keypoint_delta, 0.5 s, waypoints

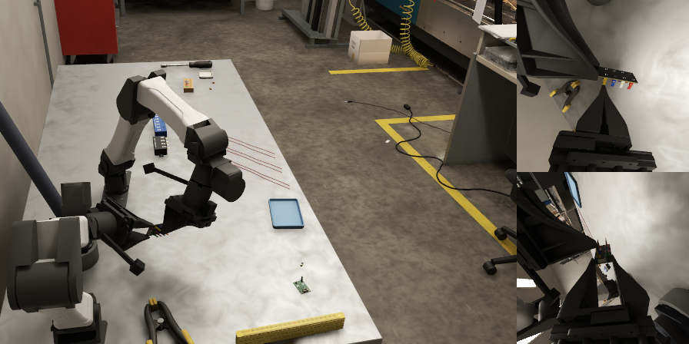R -215 755 944, 48 44 76, -40 88 -26, 29. L -179 754 954, -35 89 -30, 44 44 78, 0. Camera 865, 3 53 85, 100 -5 0

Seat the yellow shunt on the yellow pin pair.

R500500500495509498503492503 L516504488502500500502500500
